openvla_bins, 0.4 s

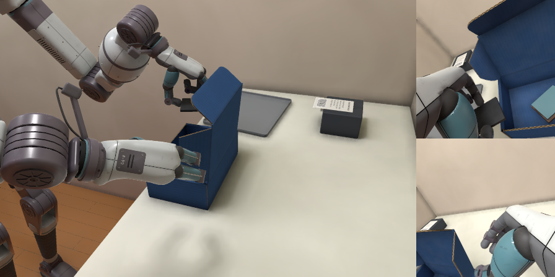R -58 46 652, 30 15 94, 94 14 -32, 34, tips 22 30 153, 30 85 155, 6 85 154. L -51 -95 980, 6 85 53, -100 5 4, 26, tips 24 -26 134, 25 -89 136, 9 -56 81. Base. Camera 1370, -5 -85 -53

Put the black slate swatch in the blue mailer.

128 128 128 128 128 128 72 128 128 128 128 128 128 128 128 128 132 166 66 127 107 116 23 128 128 128 128 128 128 128 128 128 128 128 128
